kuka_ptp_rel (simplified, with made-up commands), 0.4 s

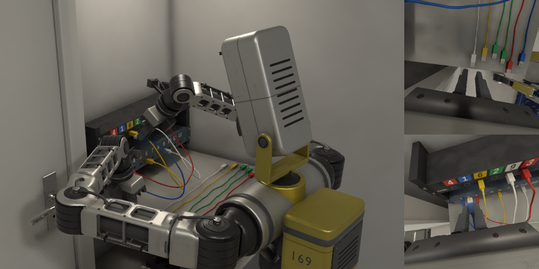R joints 94 31 -65 94 63 -92 50, 572 -121 221, 63 8 -77, 12 -99 0, 13. L joints 95 24 -89 87 100 -81 -26, 480 30 68, 1 -24 -97, -100 -3 0, 18. Torso joints 325. Base. Camera -525 983 832, 58 -73 -37, -78 -63 0

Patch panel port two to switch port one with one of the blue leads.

R: PTP_REL {A1 0.22, A2 -3.03, A3 -1.57, A4 -7.37, A5 -0.96, A6 3.44, A7 -3.28}
R: GRIP(0.0)
L: PTP_REL {A1 0.09, A2 -0.01, A3 0.08, A4 -0.03, A5 0.08, A6 -0.12, A7 0.00}
SET_torso({t1 -1.1})
